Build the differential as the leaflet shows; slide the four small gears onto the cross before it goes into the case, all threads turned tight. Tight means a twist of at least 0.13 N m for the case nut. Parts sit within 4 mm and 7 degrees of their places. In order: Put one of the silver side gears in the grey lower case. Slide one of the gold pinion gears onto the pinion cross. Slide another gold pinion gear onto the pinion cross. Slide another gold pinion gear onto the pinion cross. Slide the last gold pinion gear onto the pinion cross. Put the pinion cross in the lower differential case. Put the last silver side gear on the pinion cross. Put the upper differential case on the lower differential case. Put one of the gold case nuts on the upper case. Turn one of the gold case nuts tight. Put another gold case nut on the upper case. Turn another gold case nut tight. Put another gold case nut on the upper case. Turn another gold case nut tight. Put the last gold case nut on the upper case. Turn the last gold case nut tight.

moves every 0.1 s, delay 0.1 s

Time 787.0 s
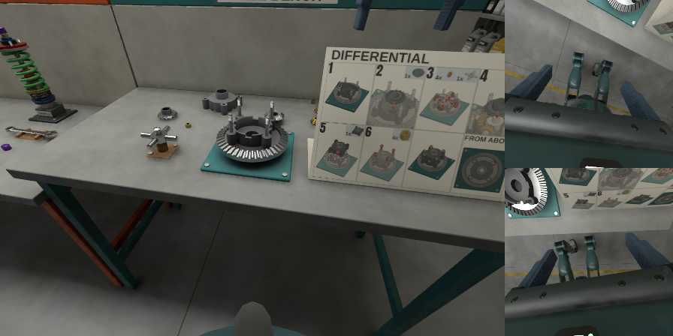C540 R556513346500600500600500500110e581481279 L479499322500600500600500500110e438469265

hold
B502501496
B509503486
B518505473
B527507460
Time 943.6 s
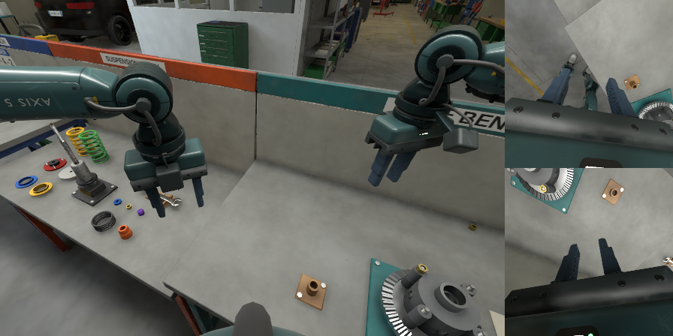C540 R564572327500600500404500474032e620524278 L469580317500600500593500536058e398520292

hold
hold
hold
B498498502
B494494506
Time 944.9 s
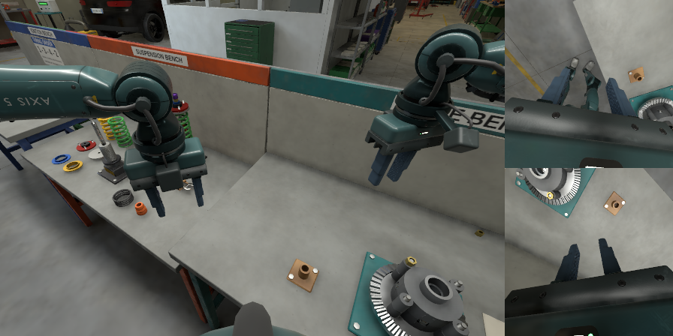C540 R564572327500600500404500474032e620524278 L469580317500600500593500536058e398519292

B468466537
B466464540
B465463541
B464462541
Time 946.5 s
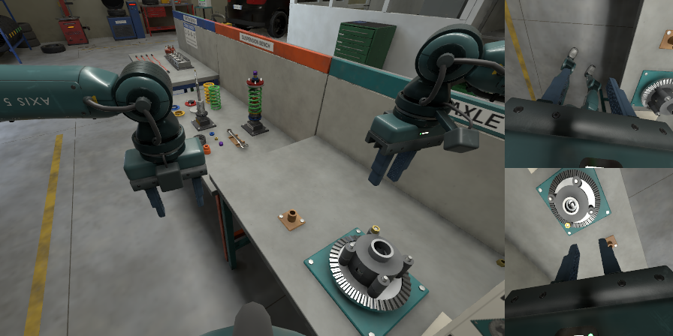C540 R564572327500600500404500474032e620524278 L469580317500600500593500536058e398519295

B483483519
B487487515
B491491510
B494495506
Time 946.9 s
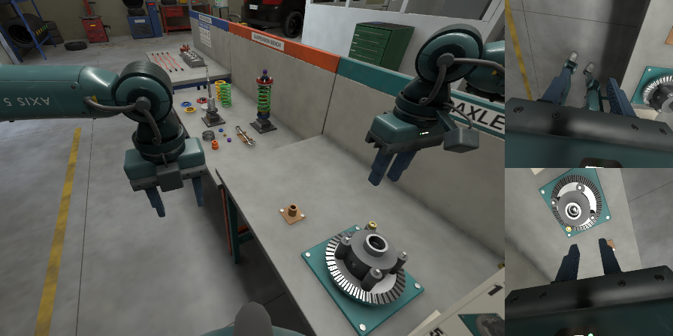C540 R564572327499600500404500474032e620524278 L469580317500600500593500536058e398519292

hold
hold
hold
hold
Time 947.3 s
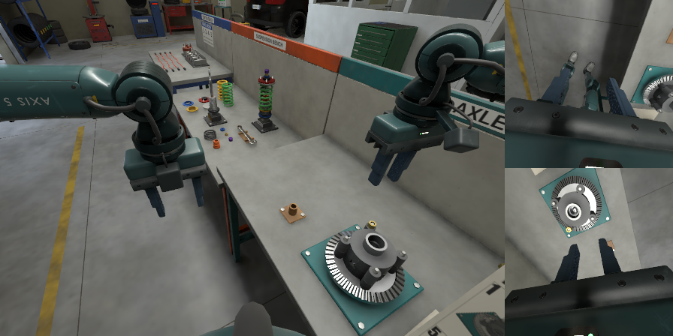C540 R564572327500600500404500474032e620524278 L469580317500600500593500536058e398519292

hold
R501501499
R508505499499497500500
R518511499498493499500
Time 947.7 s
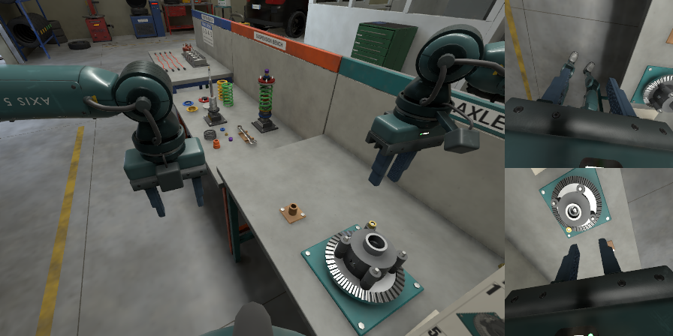C540 R565573327500600500404500472032e621525277 L469580317500600500593500536058e398519292

R533520497497487499500
R544527496495482498500
R550531495494480497500
R552532495495478496500
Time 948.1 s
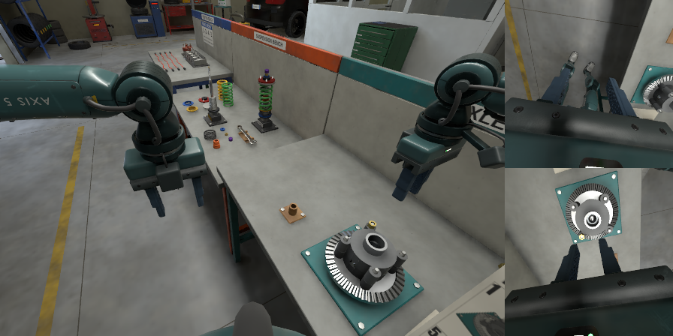C540 R583584326503600493414499449032e627531270 L469580317500600500593500536058e398519292

R553533495495476496500
R552532496494474495500e507508486
R553532497495473494500e506506487
R553532498496472493500
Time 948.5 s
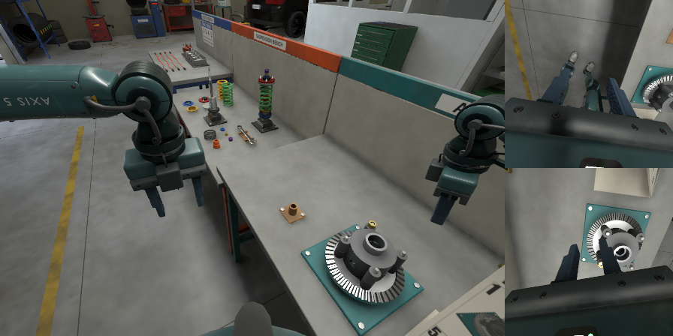C540 R607599324514598488439499421032e631536263 L469580317500600500593500536058e398519292

R554533497496472492500
R554533498497473492500
R553533499498474493500
R551533500499476493500
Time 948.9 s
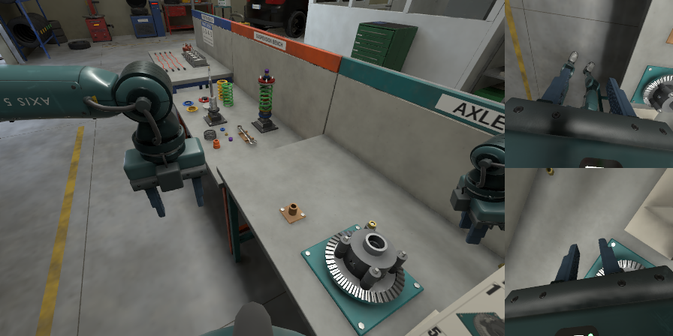C540 R631614322530595492476499403032e633540257 L469580317500600500593500536058e398519292

R551534500500478493500
R551534500500480494500
R550534501501481495500
R550535502501481495500e499506502
